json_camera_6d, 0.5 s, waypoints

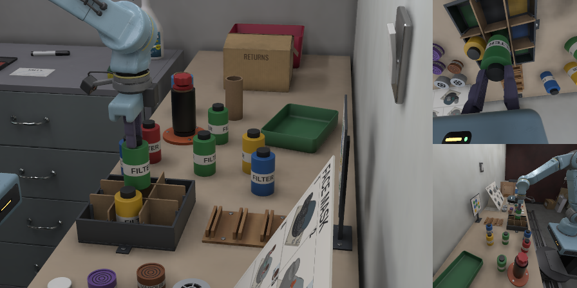R -146 -19 1169, 2 91 42, 17 -41 89, 26. Camera 643, -1 -91 -41
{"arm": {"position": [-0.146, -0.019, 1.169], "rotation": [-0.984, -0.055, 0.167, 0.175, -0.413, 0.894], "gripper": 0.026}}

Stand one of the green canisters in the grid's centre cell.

{"arm": {"position": [-0.147, 0.001, 1.179], "rotation": [-0.985, -0.054, 0.166, 0.174, -0.410, 0.895], "gripper": 0.000}}
